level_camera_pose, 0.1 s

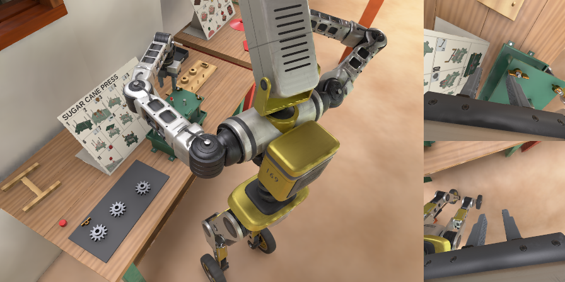R 307 667 928, 0 100 1, 50 0 86, 30. L -149 775 895, 0 100 0, 96 0 -29, 46. Base. Camera 975, 4 79 61, 100 -5 0
R577667482500600501550500586030 L463694474500600500596500471046 B500500500

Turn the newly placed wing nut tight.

L464694479500600500596500471046
